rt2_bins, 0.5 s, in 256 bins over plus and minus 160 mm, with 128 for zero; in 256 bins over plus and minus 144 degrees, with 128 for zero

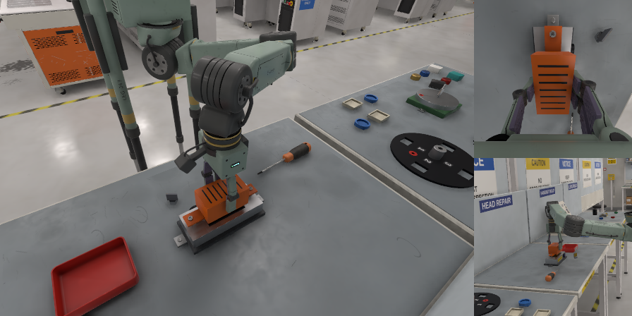R 717 -92 94, -1 0 -100, -100 1 1, 55. Base. Camera 1000 -266 499, -60 44 -67, 56 83 4

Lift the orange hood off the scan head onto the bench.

0 128 128 154 128 128 128 158 128 128 128
